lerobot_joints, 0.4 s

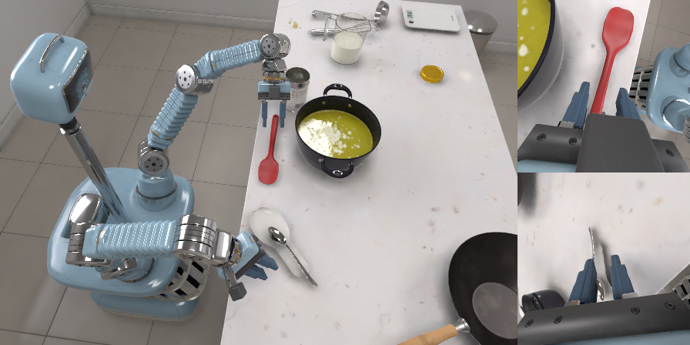R joints -28 6 -23 58 -10 80 -128, 533 -300 1004, 60 13 -79, -62 -54 -57, 23. L joints 20 24 53 49 -8 104 -61, 502 181 958, 8 -58 -81, -99 -10 -3, 42. Torso joints 244. Camera 537 -614 1817, -5 57 -82, 99 12 2
{"right_j1.pos": -27.7, "right_j2.pos": 6.4, "right_j3.pos": -22.6, "right_j4.pos": 57.7, "right_j5.pos": -10.1, "right_j6.pos": 79.8, "right_j7.pos": -127.6, "right_grip.pos": 25, "left_j1.pos": 20.5, "left_j2.pos": 24.1, "left_j3.pos": 52.6, "left_j4.pos": 48.9, "left_j5.pos": -7.7, "left_j6.pos": 104.0, "left_j7.pos": -60.6, "left_grip.pos": 45, "t1.pos": 243.9}

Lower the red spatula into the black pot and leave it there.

{"right_j1.pos": -27.7, "right_j2.pos": 6.4, "right_j3.pos": -22.5, "right_j4.pos": 57.7, "right_j5.pos": -10.1, "right_j6.pos": 79.8, "right_j7.pos": -127.6, "right_grip.pos": 25, "left_j1.pos": 28.1, "left_j2.pos": 21.5, "left_j3.pos": 53.9, "left_j4.pos": 60.2, "left_j5.pos": -4.4, "left_j6.pos": 96.8, "left_j7.pos": -64.4, "left_grip.pos": 45, "t1.pos": 243.9}
